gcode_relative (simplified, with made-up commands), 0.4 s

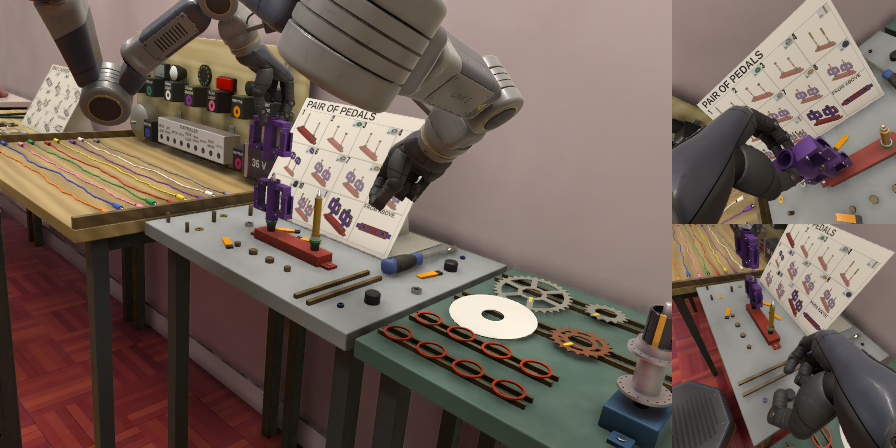R 355 -280 178, -31 36 -88, 76 65 0, 11, tips 18 29 106, 18 65 108, 7 43 74, -10 40 66, -21 39 60. L 450 57 250, 0 0 -100, -100 3 0, 18, tips 15 -30 124, 23 -64 125, 5 -63 125, -10 -42 56, -22 -42 51. Base. Camera -260 -757 390, 72 63 -30, 68 -73 9

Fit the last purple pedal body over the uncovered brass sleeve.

T1 G91 G1 X-0.1 Y-0.3 Z-0.1 A0.0 B0.0 C0.0 S11.0
T2 G91 G1 X7.8 Y-88.0 Z-8.1 A0.0 B-0.5 C0.1 S3.1
